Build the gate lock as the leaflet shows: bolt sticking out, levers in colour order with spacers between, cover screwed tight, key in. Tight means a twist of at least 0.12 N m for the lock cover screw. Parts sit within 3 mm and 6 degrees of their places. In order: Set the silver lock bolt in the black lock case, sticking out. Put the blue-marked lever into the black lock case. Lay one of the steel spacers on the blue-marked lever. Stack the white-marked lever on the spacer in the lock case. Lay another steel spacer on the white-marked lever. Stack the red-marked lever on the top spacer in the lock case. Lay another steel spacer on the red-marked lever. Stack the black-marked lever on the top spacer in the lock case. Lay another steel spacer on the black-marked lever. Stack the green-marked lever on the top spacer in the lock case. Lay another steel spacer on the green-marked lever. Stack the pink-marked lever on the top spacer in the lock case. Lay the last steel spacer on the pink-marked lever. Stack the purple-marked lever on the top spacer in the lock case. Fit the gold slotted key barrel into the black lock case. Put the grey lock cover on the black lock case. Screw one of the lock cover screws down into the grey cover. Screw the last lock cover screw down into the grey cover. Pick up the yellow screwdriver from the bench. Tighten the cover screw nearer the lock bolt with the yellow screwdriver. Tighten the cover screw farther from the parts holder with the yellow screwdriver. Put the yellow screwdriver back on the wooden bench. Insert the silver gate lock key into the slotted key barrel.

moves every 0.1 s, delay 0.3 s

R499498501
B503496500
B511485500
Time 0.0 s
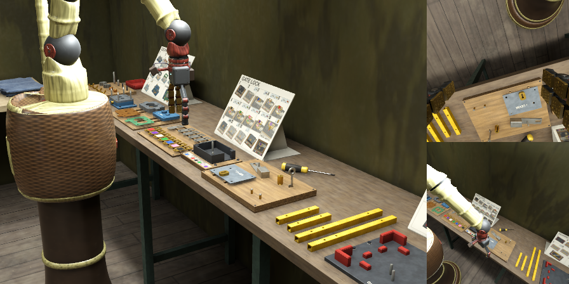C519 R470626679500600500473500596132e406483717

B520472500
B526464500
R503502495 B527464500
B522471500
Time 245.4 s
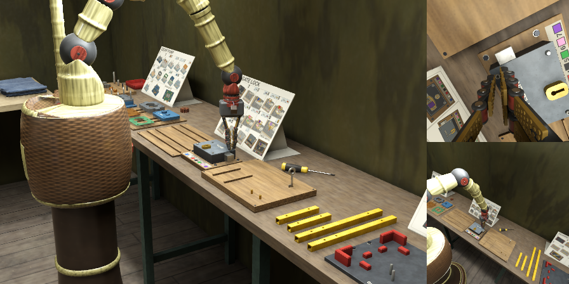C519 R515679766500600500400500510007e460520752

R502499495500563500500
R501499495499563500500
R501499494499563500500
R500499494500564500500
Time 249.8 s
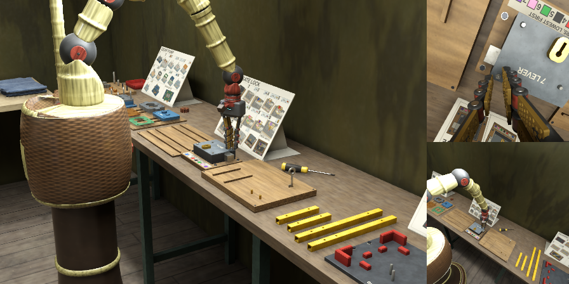C519 R515679766500600500406500534015e460521752

R496498497500437500500
R496498497500437500500
R497498497500439500500
R497499497500448500500
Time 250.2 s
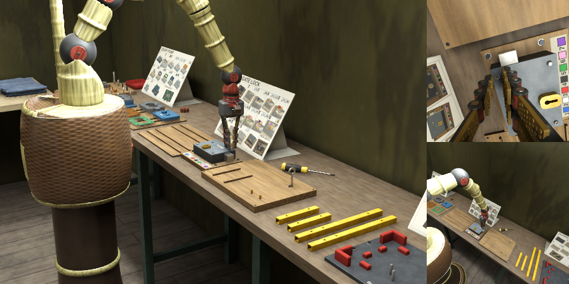C519 R514679765500600500414500449015e459520752

R498500497500460500485
R499500498500477500500
hold
R499499499
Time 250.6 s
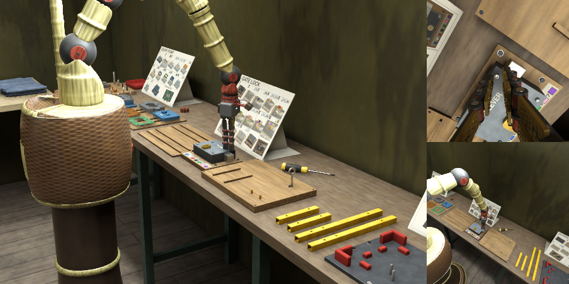C519 R513679765500600500470500404015e459520751

hold
hold
hold
hold
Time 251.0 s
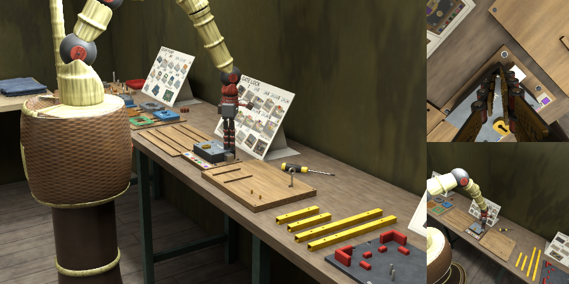C519 R513679765500600500478500402008e459520751

R499498498500500500500
hold
hold
R499498498500514500500
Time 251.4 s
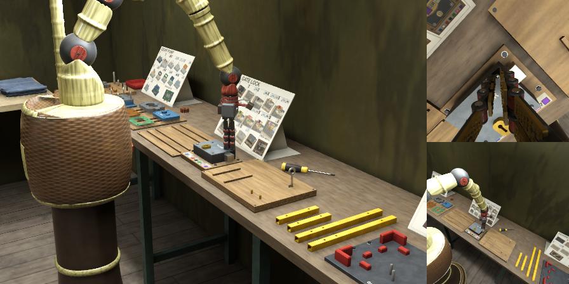C519 R513679765500600500478500402007e459520751

R499498499500529500500
R500498500500546500500
R501498500500557500500
R501498500500563500500
R502498499500564500500
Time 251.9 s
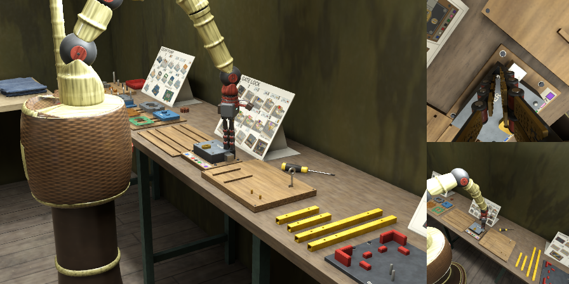C519 R513679765500600500455500411007e459520751

R502498499500565500500
R502498498500565500500
R502498497500564500500
R502498496500564500500
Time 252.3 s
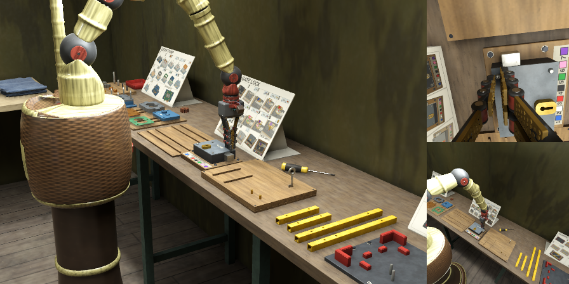C519 R514679766500600500406500465008e460520752

R501498496499565500500
R501498495499565500500
R500498495500564500500
R500498494500564500500
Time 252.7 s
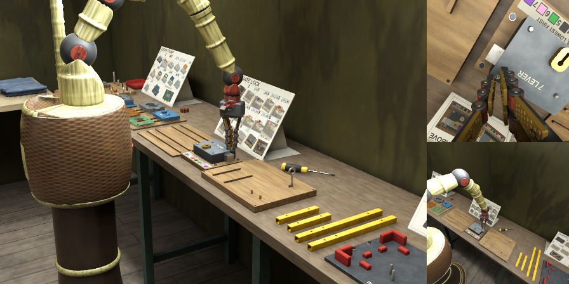C519 R516679766500600500420500560008e460521751

R499498494500564500500
R498498494500564500500
R497498494500565501500
R497498495500565501500
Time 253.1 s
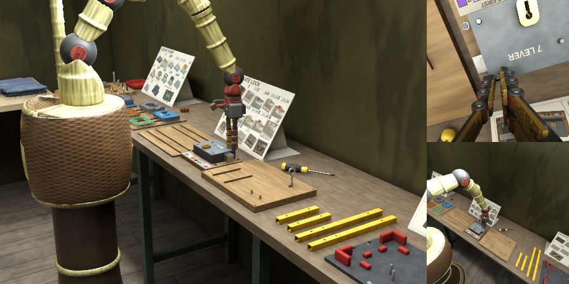C519 R516679765500600500485500599007e460521751

R496498495499564500500
R496498496499564500500
R495498497500564500500
R495498497500565500500
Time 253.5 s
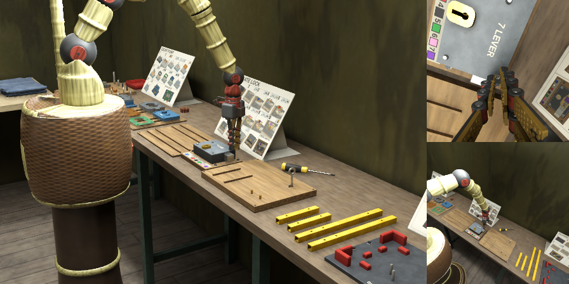C519 R516680763500600500575500566007e460521750

R495498498500564500500
R495498499500563500500
R496498499500553500500
R497498499500541500510
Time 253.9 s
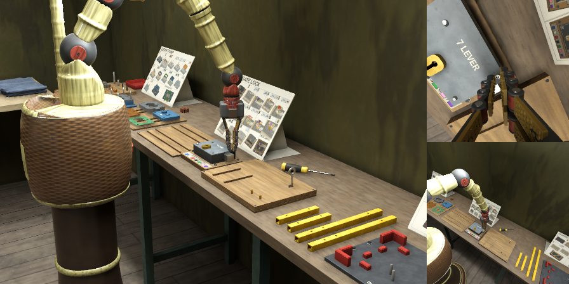C519 R514680763500600500599500484007e460520750

R498498498500524500508
hold
hold
R498499498
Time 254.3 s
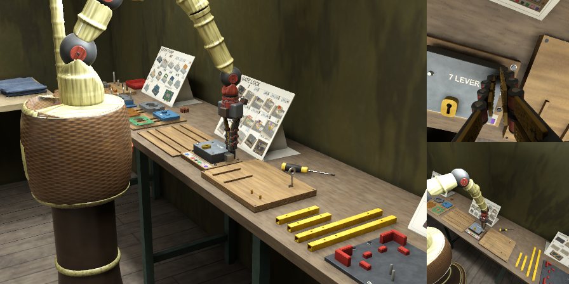C519 R513680763500600500568500427007e459520750

hold
R499499500500498500500
R500498499500487500500
R500497498500472500500
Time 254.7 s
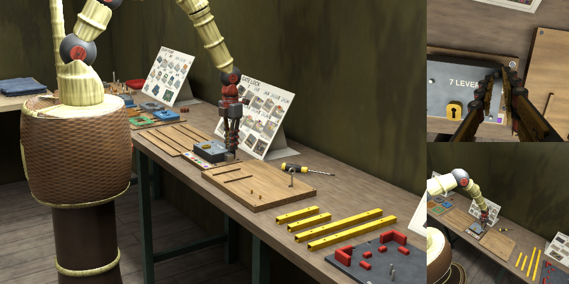C519 R513679763500600500565500424015e459520750

R501497497500456500500
R502497498500444500500
R503498498500438500500
R504498499500437500500
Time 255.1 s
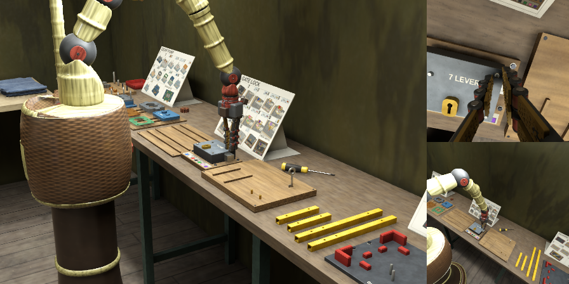C519 R513679763500600500582500443016e459520750

R504498500500437501500
R503498501500437501500
R502499501501437500500
R500499502501437500500
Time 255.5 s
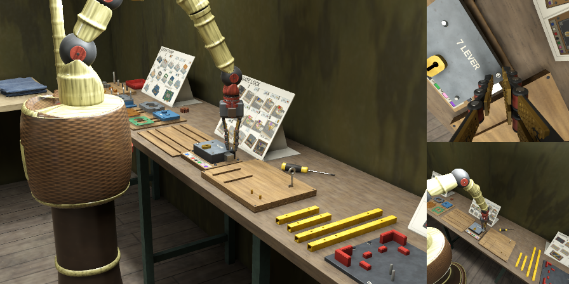C519 R515679762500600500599500514016e460520750

R500498502500436500500
R500498503500436500500
R499499503500437500500
R498499503500437500500
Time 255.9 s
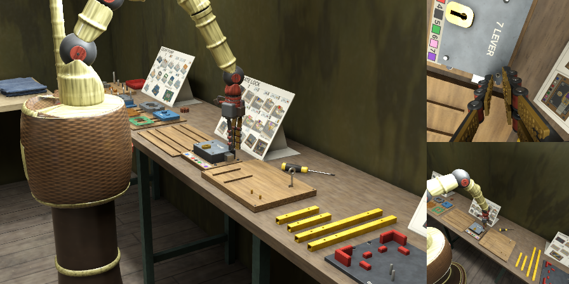C519 R516679763500600500543500590016e460521750

R497498502500437500500
R497498502500437500500
R496499502500437500500
R496499501500436500500
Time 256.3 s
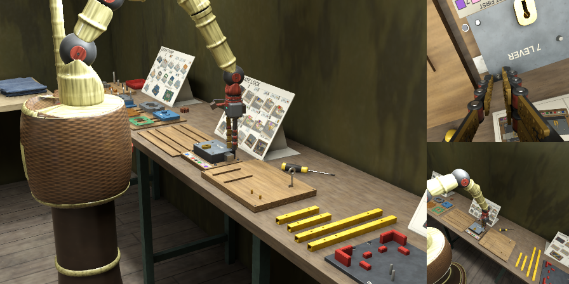C519 R516679765500600500457500590016e460521751

R496498500500436500500
R496498499500437500500
R495498498500437500500
R495498497500437500500
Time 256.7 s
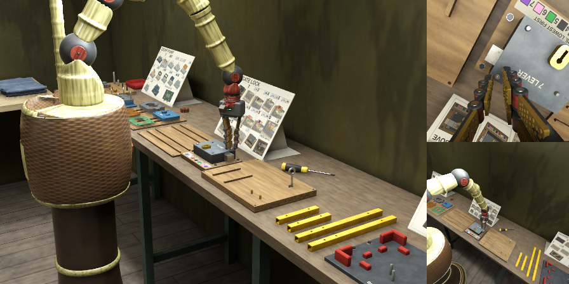C519 R515679766500600500403500523016e460520752

R497498497501437500500
R497498497500439500500
R498499496500448500500
R498500497500460500484
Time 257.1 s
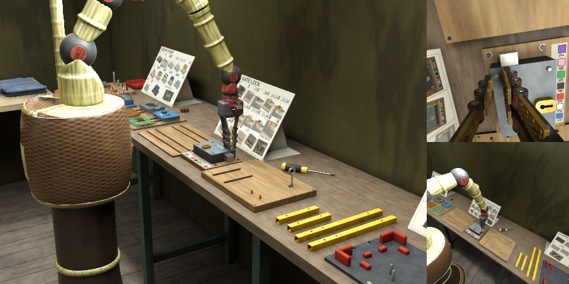C519 R513679765500600500420500440016e459520752

R499500498500477500500
R499500499500491500500
hold
hold
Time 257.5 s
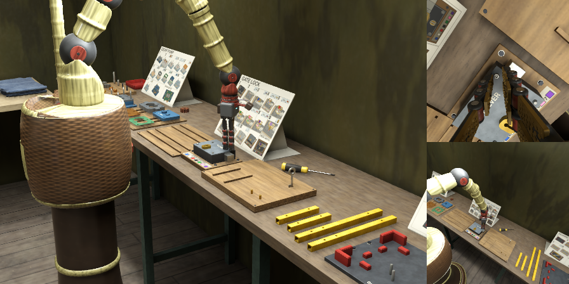C519 R513679764500600500475500403016e459520751

hold
hold
hold
hold
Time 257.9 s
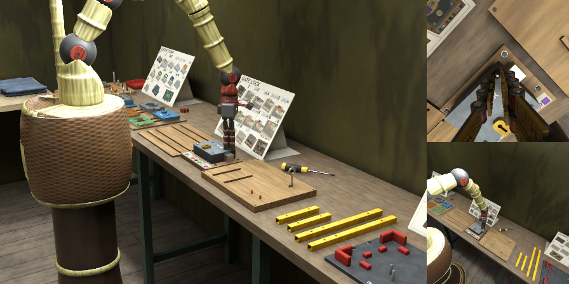C519 R513679765500600500478500402009e459520751

R499499498500514500500
R499499499500529500500
R500499500500546500500
R501499500500557500500
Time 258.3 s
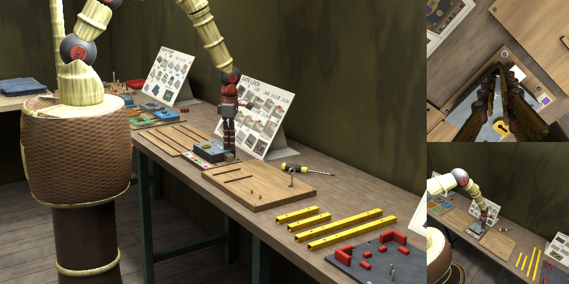C519 R513679765500600500477500403008e459520751

R501499500500563500500
R502499500500564500500
R502499499500564500500
R502499498500565500500
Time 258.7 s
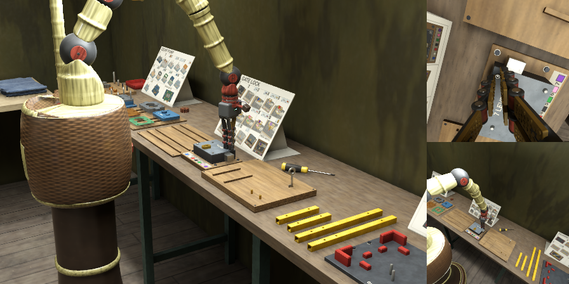C519 R513679766500600500430500429008e459520752

R502499497500565500500
R502499496500565500500
R501499495500564500500
R501499495499564500500
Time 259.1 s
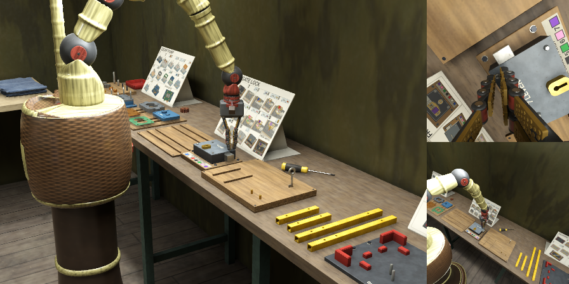C519 R515680766500600500400500509008e460521752

R500499494499564500500
R500499494500565500500
R499499494500565500500
R498499494500564500500
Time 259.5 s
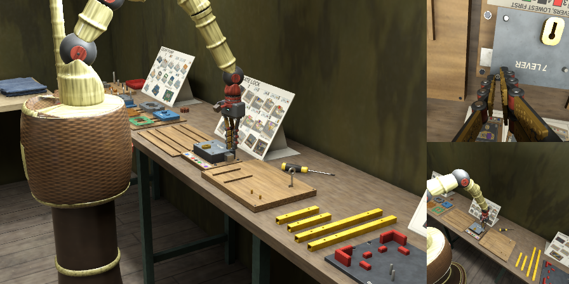C519 R516680765500600500444500583007e460521751

R497499494499564500500
R496499495499564500500
R496499495500564500500
R495499496500564500500
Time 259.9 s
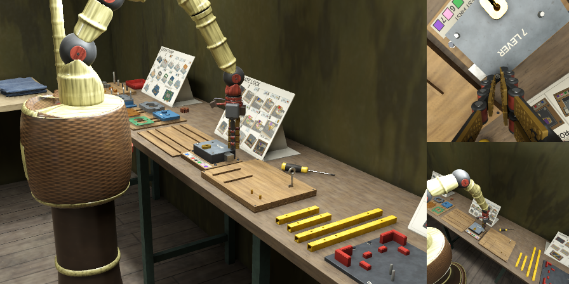C519 R516680764500600500529500596007e461521750

R495499497500564501500
R495499497500564501500
R495499498500564500500
R495499499500562500500
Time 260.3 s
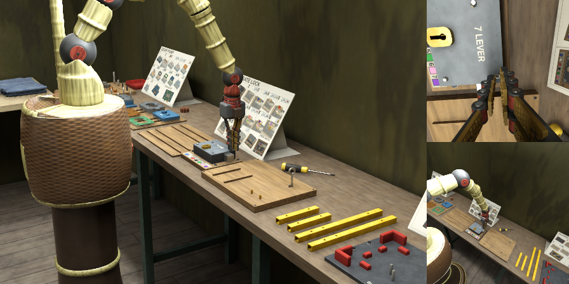C519 R515680763500600500596500528007e460521750

R496499499500553500500
R497499499500540500510
R498499499500523500508
hold
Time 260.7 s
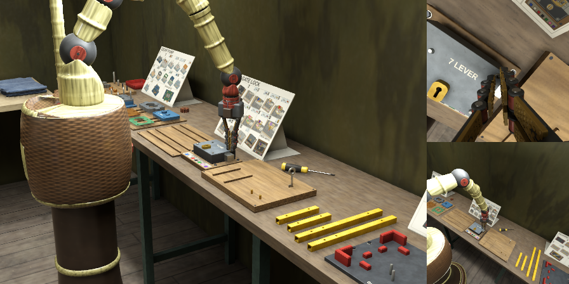C519 R514680763500600500583500445007e459520750

hold
hold
hold
R498500499500498500500
